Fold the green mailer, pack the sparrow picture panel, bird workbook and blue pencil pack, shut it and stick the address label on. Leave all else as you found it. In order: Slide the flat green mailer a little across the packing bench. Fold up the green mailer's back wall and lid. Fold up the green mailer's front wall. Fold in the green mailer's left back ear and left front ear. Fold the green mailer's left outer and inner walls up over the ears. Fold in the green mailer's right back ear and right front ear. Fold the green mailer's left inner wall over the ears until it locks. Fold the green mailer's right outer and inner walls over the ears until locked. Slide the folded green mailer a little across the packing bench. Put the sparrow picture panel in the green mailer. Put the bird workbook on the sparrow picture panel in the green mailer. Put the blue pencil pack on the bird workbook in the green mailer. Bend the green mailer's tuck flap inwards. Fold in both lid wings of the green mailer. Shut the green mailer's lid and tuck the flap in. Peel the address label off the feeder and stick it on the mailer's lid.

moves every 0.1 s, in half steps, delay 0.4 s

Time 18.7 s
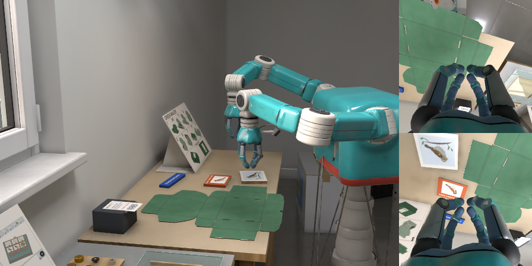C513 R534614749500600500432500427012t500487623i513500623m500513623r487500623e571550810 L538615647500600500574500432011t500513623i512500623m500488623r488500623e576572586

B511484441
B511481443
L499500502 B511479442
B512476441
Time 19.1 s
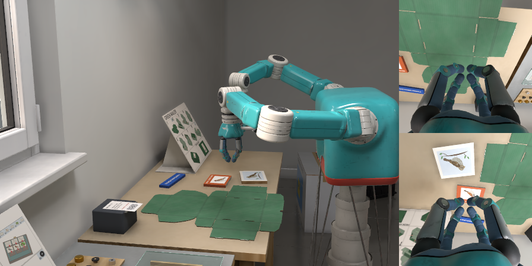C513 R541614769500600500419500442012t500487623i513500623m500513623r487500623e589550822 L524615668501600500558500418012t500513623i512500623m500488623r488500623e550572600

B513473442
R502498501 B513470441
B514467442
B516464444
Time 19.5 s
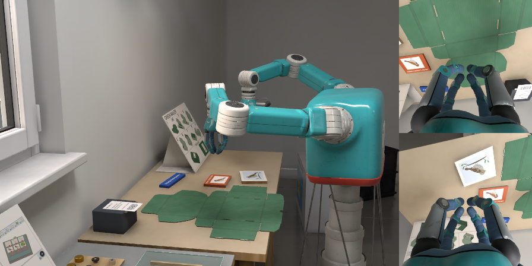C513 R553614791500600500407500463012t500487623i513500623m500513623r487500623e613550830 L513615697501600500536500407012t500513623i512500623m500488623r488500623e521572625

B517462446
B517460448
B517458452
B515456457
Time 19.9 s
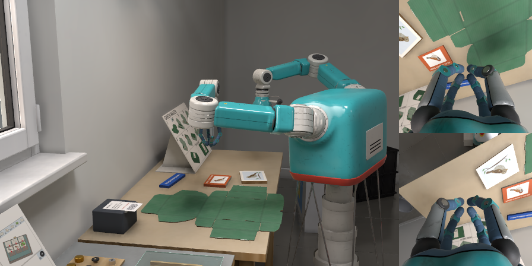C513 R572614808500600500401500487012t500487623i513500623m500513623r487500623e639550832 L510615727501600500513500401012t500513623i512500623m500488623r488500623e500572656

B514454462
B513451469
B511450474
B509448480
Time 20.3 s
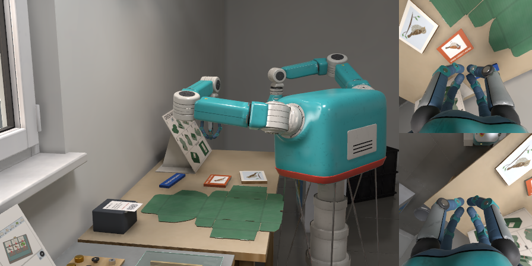C513 R590614822500600500400500509012t500487623i513500623m500513623r487500623e661550830 L511615756501600500491500400012t500513623i512500623m500488623r488500623e486572689

B508446487
B507445494
R498496499 B505444502
L502496497 B503443509
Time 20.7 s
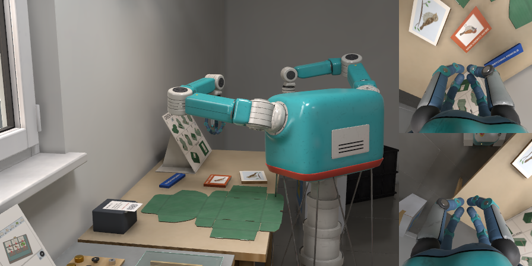C513 R605614830500600500403500526012t500487623i513500623m500513623r487500623e676550826 L516615778501600500474500403012t500513623i512500623m500488623r488500623e480572716

R500496496 B500442516
L500496496 B494442520
L496498495500498500500 B482444505
B470447495
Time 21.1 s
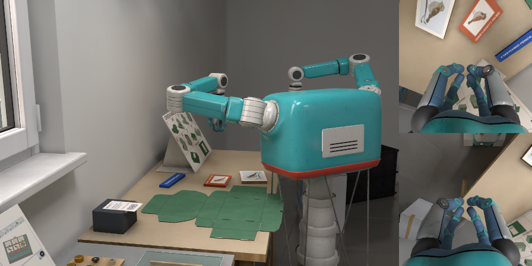C513 R612614834500600500406500534012t500487623i513500623m500513623r487500623e683550823 L520615790501600499466500406012t500513623i512500623m500488623r488500623e479572731

B461448504
B452450512
B444452518
B438454522
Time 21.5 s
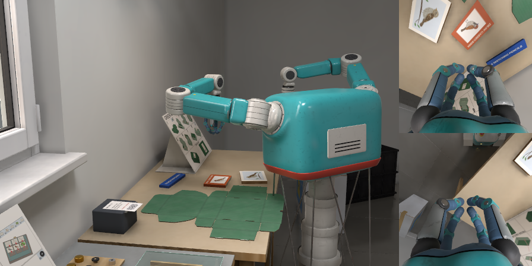C513 R603614830500600500403500525012t500487623i513500623m500513623r487500623e676550826 L515615778501600499475500403012t500513623i512500623m500488623r488500623e480572716

R502496497 B435457525
B433460527
L498498499 B434463527
B437465525
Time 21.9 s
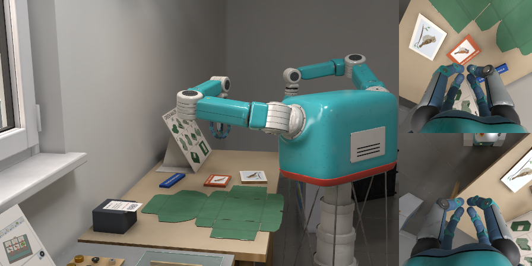C513 R604614812500600500401500515012t500487623i513500623m500513623r487500623e676550815 L522615751501600499485499401012t500513623i512500623m500488623r488500623e493572685

B442469521
B449471517
B459473511
B469475504
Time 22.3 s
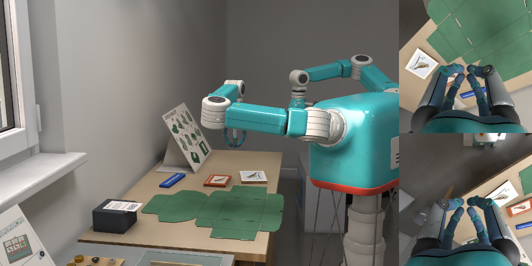C513 R607614785500600500400500501012t500487623i513500623m500513623r487500623e678550799 L535615713501600500500500400012t500513623i512500623m500488623r488500623e516572644

B480476496
B492477488
B501477489
B506477508
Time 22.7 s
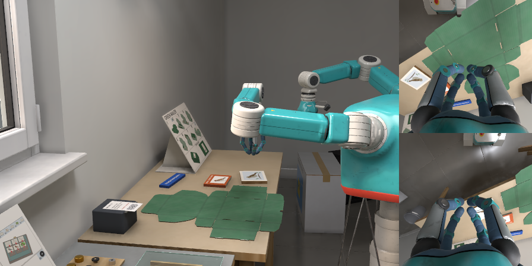C513 R613613764500600500401500490012t500487623i513500623m500513623r487500623e681550787 L549614685500600500511500401012t500513623i512500623m500488623r488500623e537572614

B508476538
R498496495 B511477561
L502496492 B513479571
B514481584
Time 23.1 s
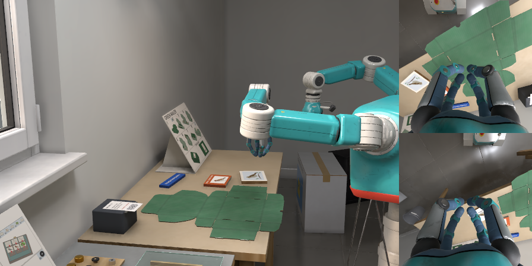C513 R617613761500600500401500490012t500487623i513500623m500513623r487500623e685550783 L553614682501600500510500401012t500513623i512500623m500488623r488500623e541572611

R498500499500498500500 B515482593
L500498496 B515485590
B515488583
R500498500 B515491574
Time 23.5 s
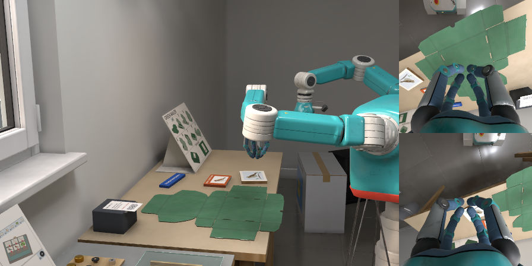C513 R604613758499600500402500480012t500487623i513500623m500513623r487500623e670550787 L549614673500600500520500402012t500513623i512500623m500488623r488500623e544572601

B513493564
B510495549
R503496502 L502496501 B508497530
R505496503
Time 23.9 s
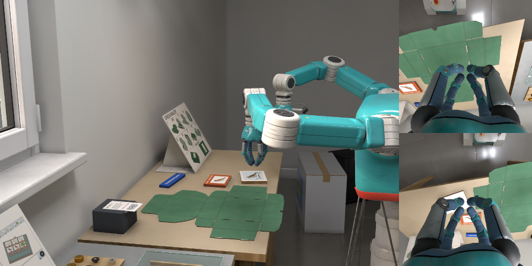C513 R581614745499600500409499458012t500487623i513500623m500513623r487500623e638550788 L545614650501600500541500409012t500513623i512500623m500488623r488500623e556572579

R505496503500502500500 L501496503
hold
hold
hold
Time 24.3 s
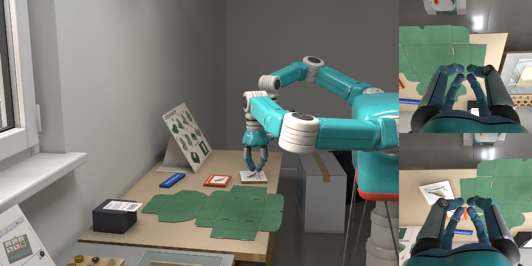C513 R567614736500600500415500447012t500487623i513500623m500513623r487500623e619550785 L544615636501600500553500415012t500513623i512500623m500488623r488500623e565572567

hold
L503498499
hold
hold
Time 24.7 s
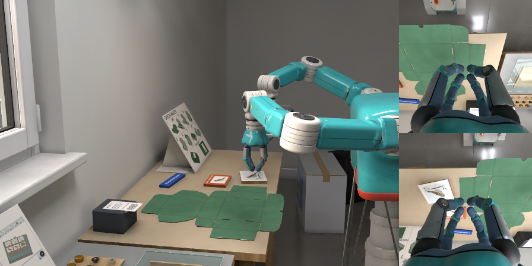C513 R566614735500600500415500447012t500487623i513500623m500513623r487500623e617550785 L544614635501600500554500416012t500513623i512500623m500488623r488500623e565572567

R469528503500500504500 L469526498502500505500
R435558505501500510500 L436554496501500510500
R421570506503500511500 L421566497501500510500
R423566507503500511500 L421564497503500511500
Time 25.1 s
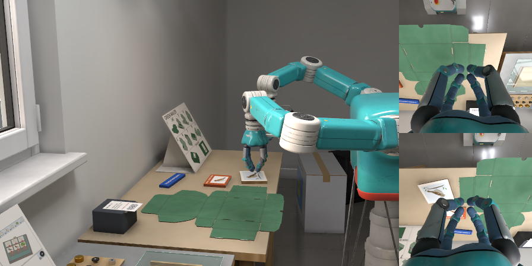C513 R566614735500600500416500447012t500487623i513500623m500513623r487500623e617550785 L544615635501600500554500416012t500513623i512500623m500488623r488500623e565572567

R425566506503498511500 L424562496502500513500
R425568506502498513500e461544467 L427564495502500513500
R423568507500500512500e465544464 L424566496502500513500
R423566507500500512500 L424564496502498513500
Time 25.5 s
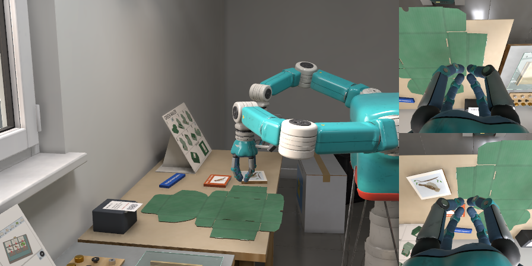C513 R554624736495600501416496446012t500487623i513500623m500513623r487500623e611557782 L532625635496600501554503416012t500513623i512500623m500488623r488500623e564578568

R425568506502500513500 L426562497504498514500
R430562506502500513500 L430556497502500513500
R457536503 L458534497
L488508498501500503500
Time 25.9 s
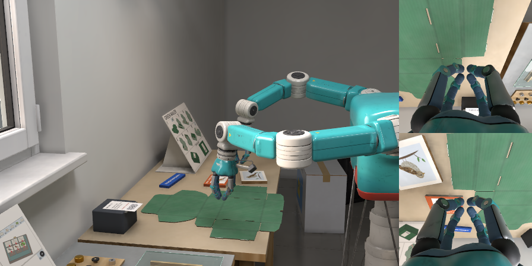C513 R537640738487599503417491446012t500487623i513500623m500513623r487500623e602567775 L514639635487599503553509416012t500513623i512500623m500488623r488500623e562585573

hold
R503496499 L503496499
R500504500 L500502500
R496530502 L497526501e501508507
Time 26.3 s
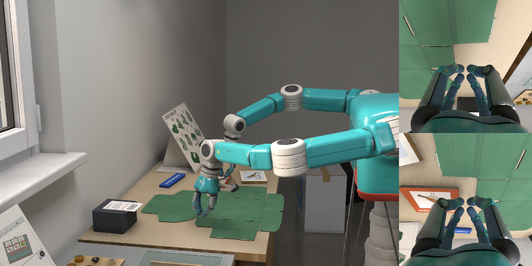C513 R522653740481598504418486445012t500487623i513500623m500513623r487500623e596579766 L500651634481598504553514416012t500513623i512500623m500488623r488500623e561592580

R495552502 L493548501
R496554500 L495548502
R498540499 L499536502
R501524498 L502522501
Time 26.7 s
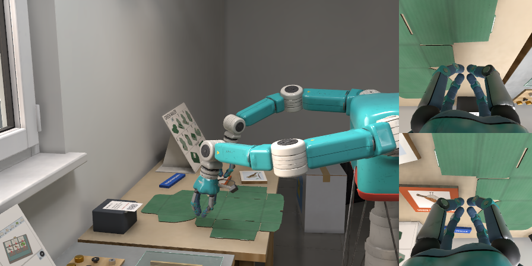C513 R522653740480598504418485445012t500487623i513500623m500513623r487500623e596579766 L500652634480598504553514416012t500513623i512500623m500488623r488500623e561593580

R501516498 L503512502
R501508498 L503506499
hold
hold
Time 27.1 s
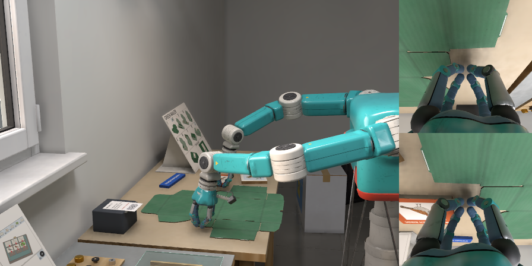C513 R521664740480598504418485445012t500487623i513500623m500513623r487500623e595586763 L498662635480598504553514417012t500513623i512500623m500488623r488500623e561597583

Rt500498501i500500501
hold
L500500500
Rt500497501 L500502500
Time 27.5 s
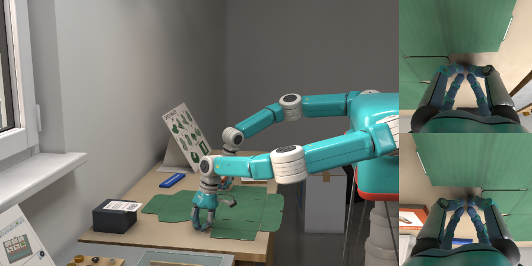C513 R521666740480598504418485445011t500489622i513500623m500513623r487500623e595588762 L499664635480598504553514417012t500513623i512500623m500488623r488500623e562598583

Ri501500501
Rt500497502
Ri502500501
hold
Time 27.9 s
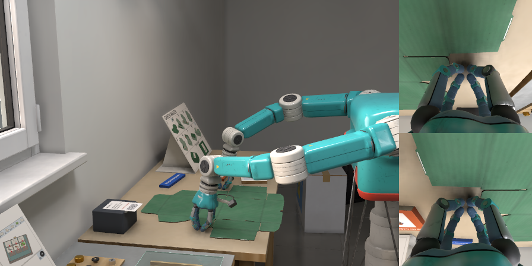C513 R521666740480598504418485445011t500488622i512500623m500513623r487500623e595588762 L499664635480598504553515417011t500513623i512500623m500488623r488500623e562598583

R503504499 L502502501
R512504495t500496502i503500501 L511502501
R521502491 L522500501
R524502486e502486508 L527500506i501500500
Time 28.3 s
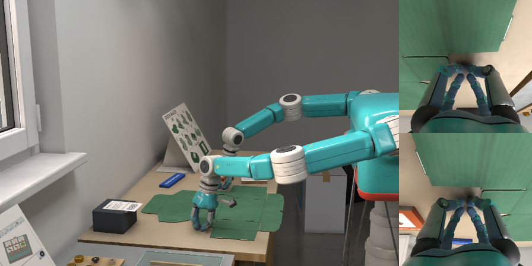C513 R521666740480598504418485445011t500488623i511500623m500513623r487500623e595588762 L499664635480598504553514417011t500512623i512500623m500488623r488500623e562599583

R522502482t500495502e501488503 L525500509t500502501
R522502485t500495502i503500501 L523500504i502500501
R528502491t500495502 L527500497i501500500
R540502490 L539500492t500503501
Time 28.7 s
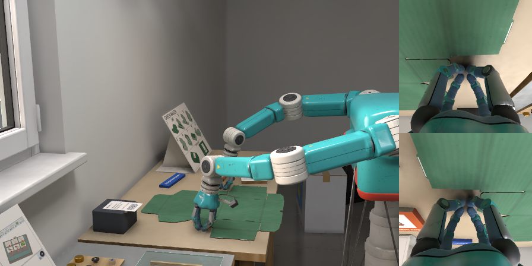C513 R523666739479598504418485445010t500489622i512500623m500513623r487500623e595587764 L501664635480598504553515416010t500511623i512500623m500488623r488500623e562598582

R552502490t500494502 L552500490500500500500i501500501
R556502490t500494503i503500502 L555500488i501500501
R556502490 L555500488
R546502492 L544500491e509492473
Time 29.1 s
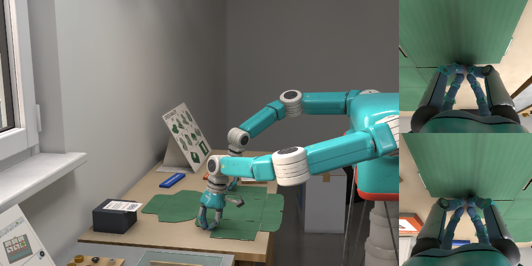C513 R527666736479598504418485445011t500488623i512500623m500513623r487500623e596584766 L506664636480598504553515416010t500512623i512500623m500488623r488500623e563598578

R532502495i502500501 L529496493t500503502i502500501
R516498500 L510478494502500505500
R505492503 L503454495502500513500
R500484504 L522436501504504525500t500499500i500500499
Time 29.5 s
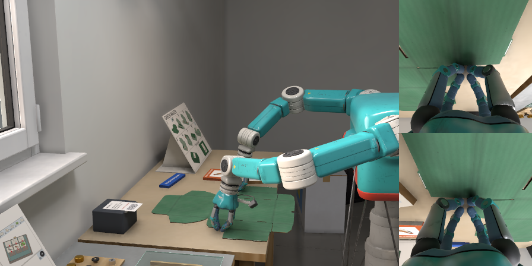C513 R537666734479598504418485445012t500487623i513500624m500513623r487500623e599581772 L517664633479598504553515416011t500512623i512500623m500488623r488500623e565598570

R497478505t500498500i499500499 L551432508503514536500t500498499
R498474503t500503498 L567446515494530527500
R500472504502498501500t500504498i498500499e502478501 L573466521484544512500
R500470509 L582476530477550503500
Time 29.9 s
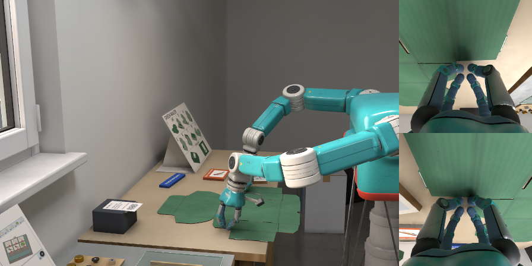C513 R541665734480598504418485445015t500485625i514500624m500513623r487500623e600579774 L520660632475597505552518417014t500515624i513500624m500488623r488500623e566595566

R499466506500500500500t500502499 L589480537476550502500i500500501
R501462507 L601486546477552501500
R501462507 L599490545478548502500
R500474504 L563494527487528502500
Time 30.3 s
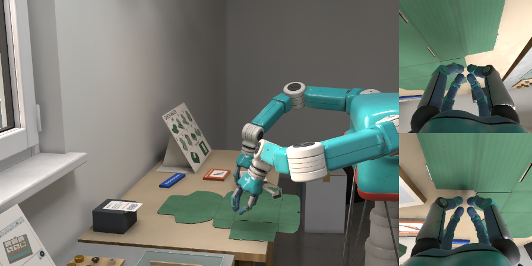C513 R540661735480598504418485445014t500485624i513500623m500513623r487500623e601576774 L533649635459591509529522407012t500513624i513500622m500488623r488500623e568589560

L523498508
hold
L500498500
L500496500500500500500
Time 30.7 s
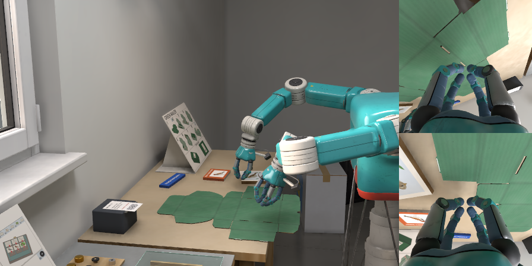C513 R540653736480598504418485445012t500487623i513500623m500513623r487500623e602572776 L554646644460591508491505401012t500513623i513500623m500488623r488500623e564587568

hold
hold
R503500499
hold
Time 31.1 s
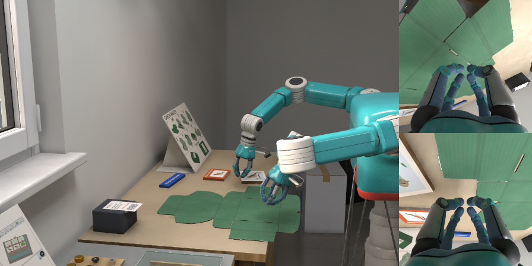C513 R540652737480598504418485445012t500487623i513500623m500513623r487500623e603571776 L556646645460591508488504401012t500513623i513500623m500488623r488500623e564588570

hold
hold
R482484504486520497500t500491500i509500500m500509500r491500500 L543502534488528505500t500508500i508500500m500491500r492500500e483500550
R464474507472538493500t500483500i517500500m500517500r483500500 L582508567475554511500t500511500i511500500m500488500r489500500e469502607
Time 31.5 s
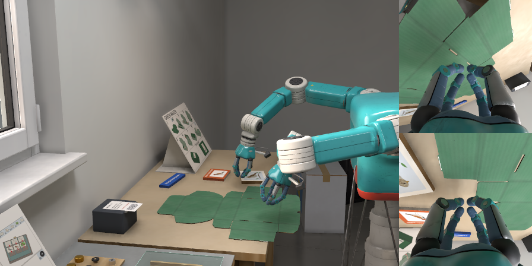C513 R540652737480598504418485445012t500487623i513500623m500513623r487500623e603572776 L556646645460591508488504401012t500513623i513500623m500488623r488500623e564587570

R459474511467544493500t500476500i525500500m500524500r476500500 L586514572469562514500
R461476508467546493500t500474500i528500500m500528500r472500500 L575520559469564514500m500494500
R466478504468546491500t500473500i529500500m500529500r471500500 L557526542472564514500r497500500
R466480504466544490500 L539530529472560512500
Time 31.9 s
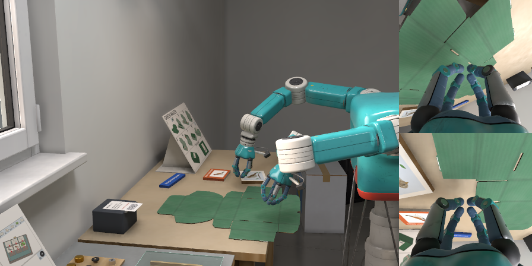C513 R538651736481598501415484451015t500486623i514500623m500514623r486500623e602572776 L560646647459591509480500402014t500514623i514500623m500487623r487500623e562587574

R469484503465544492500r488500500 L521536516479542509500
R471486502467544493500 L509544505490522506500
R474488501469544494500e502512501 L504544500496510502500
R476490502468546491500 L503540499
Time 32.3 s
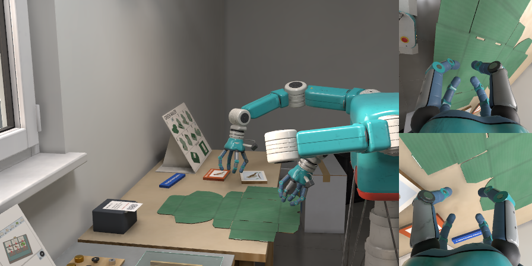C513 R530647738484597483402482487074t500455623i543500624m500543624r457500623e602576776 L576651660453588509438475425034t500524623i523500623m500477623r477500623e559589598

R477490501468546491500 L501534498
R479494500467544493500 L501530498
R482494499467544493500 L500522500i501500500
R486494501467544493500 L503514499
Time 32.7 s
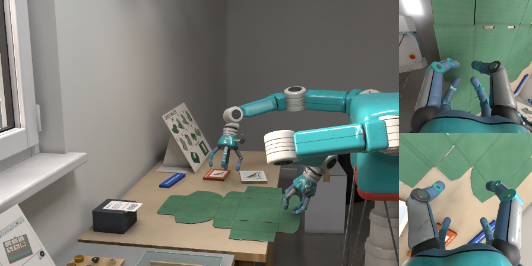C513 R523644738480591465404489525096t500445623i554500623m500555623r446500623e602581776 L578660663451586510426464444034t500524623i524500623m500476623r477500623e560592605

R487494499467546493500 L503506499m500499501
R489496499467546493500 Li502500500
R491496500467544493500e519508523
R494498499467542493500e518508522 L500498500i501500500
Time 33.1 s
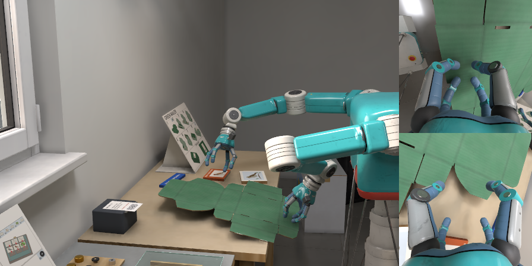C513 R517643738471582451418505557096t500445623i555500623m500555623r445500623e603585777 L578667663451587510425464444034t500524623i523500623m500477623r477500623e561597605

R497500498464532498500 Lm500498501
R499502497459520507500
R498508499457506519500 Lm500498501
R500516496455494527500
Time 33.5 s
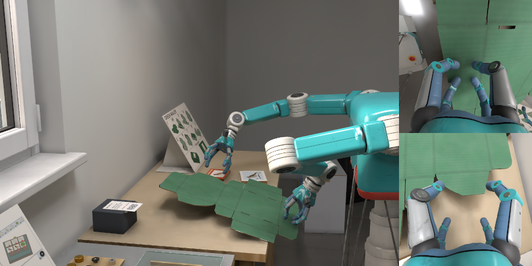C513 R514642738457571444443526578096t500445623i555500623m500555623r445500623e606588782 L578669663451587510425464444033t500524623i524500623m500477623r477500623e561598605

R500522496454490532500e520628456
R500524491456490533500e509620432 Lm500497500
R499518469469494522500e497580432
R493506448482498511500e490538448
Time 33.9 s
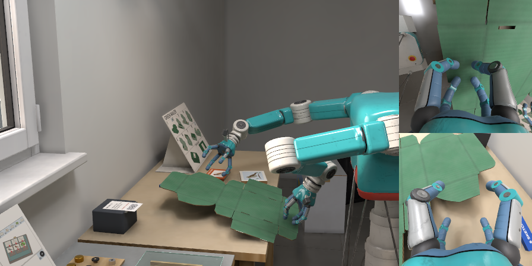C513 R513643737444550434454548575096t500445623i555500623m500555623r445500623e612600785 L578668663451587510425464444033t500524623i524500623m500477623r477500623e561598605

R492496445492498507500e489516466
R496496454495498504500 Lm500498501
R499486465496500502500
R501480473
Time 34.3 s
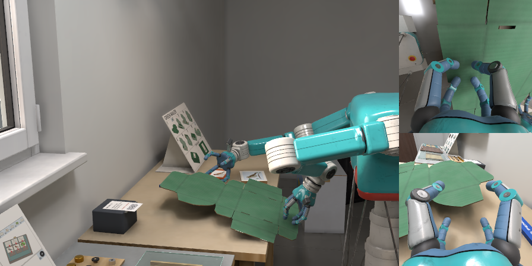C513 R512648733442516420439556556096t500445623i555500623m500555623r445500623e614623773 L578669663451587510425465444034t500524623i524500623m500477623r477500623e561598605

R502486488
hold
Lm500499501
hold
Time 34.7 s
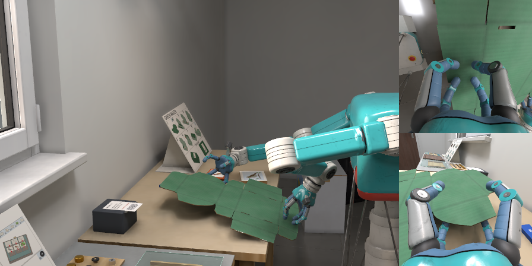C513 R511647723443510419436557552096t500445623i555500623m500555623r445500623e612626768 L578669663451587510425465444035t500524623i524500623m500476623r477500623e561598605

L500492500
L495466509
L489438519
L482436531499500497500m500501499
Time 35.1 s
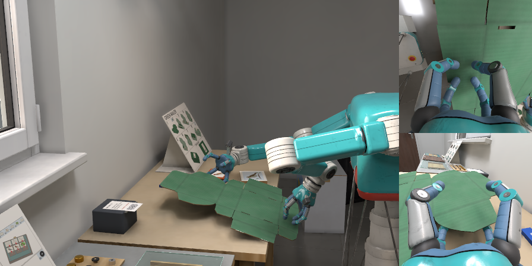C513 R511645721442510419436557552096t500445623i555500623m500555623r445500623e613626768 L578668663451587510425464444035t500524623i524500623m500476623r477500623e561598605

L473448544498500495500
L454462561499500493500
L442472573499500490500
Rr501500500 L443488569499500490500
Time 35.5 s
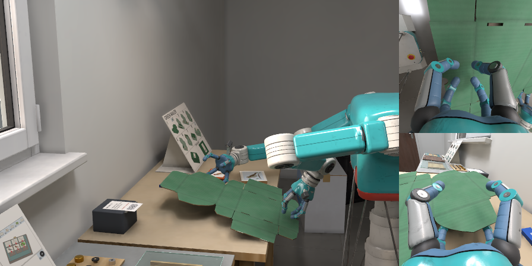C513 R511645721442510419436557552096t500445623i555500623m500555623r445500623e613626768 L577662665451586510426464444036t500524623i524500623m500475624r477500623e560593605

R503496499501500503500 L448502560499500490500
R508496498503498511500r501500499 L456516544499500490500
R516494495504496521500 L469526531499500493500
R521494496504496525500 L484528516499500493500
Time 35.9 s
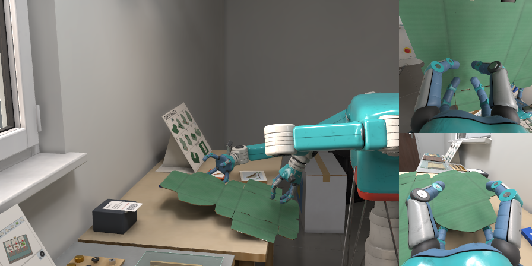C513 R511645721442510419436557552096t500445623i555500623m500555623r445500623e613626768 L568653677456589509424468444034t500524623i524500623m500476623r477500623e560586610

R521494496503496527500 L493526505e503512506
R519494495503496527500m500499500r500500501 L498528499499500497500
R519492495506496526500 L500528500500500496500
R526484494509488533500 L501522498i500500501
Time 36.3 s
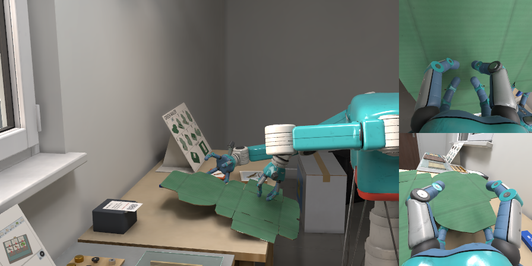C513 R512645721443507418431550552097t500445623i555500623m500555623r446500623e614627768 L558657688463593508422473444034t500524623i524500623m500476623r477500623e561589616

R534470489511480541500r501500500 Lm500498502
R542466487514476545500m500498500 Lm500497503
R549466486517476547500r502500500e504496514 L500514496499500502500i503500503m500496503
R553470484519476548500m500498500e507494520 L500512496501500507500m500495503
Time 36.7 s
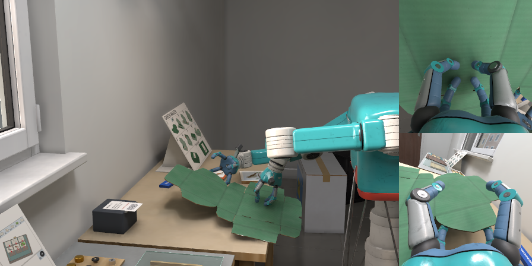C513 R517644720445499417421533552098t500445623i555500623m500556623r444500623e617632767 L557662689466594507421476444032t500524623i523500622m500478622r477500623e562591617

R555476485522476547500r503500500e510496519 L503510495501500514500i504500503m500494503
R557482484524478546500 L503510495502500517500i505500503
R559484485522480547500m500501500r504500500 L503508495502500517500m500493503
R561492489516484546500r505500500 L503508495502500517500i506500503m500492503
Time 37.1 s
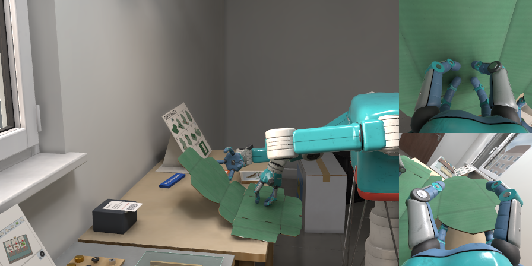C513 R525638717461493408408499539097t500445623i555500623m500555623r443500623e618632768 L557662689467594508420476444031t500524623i521500622m500479622r477500623e562592617

R560500492510488547500r506500501 L505506496502500517500i507500503
R560506492509490549500r507500501 L505506496504498518500m500491503
R557512493510488547500r507500501 L505506496504500518500i508500503
R548524497509474542500r508500501 L505504496504500521500m500490504
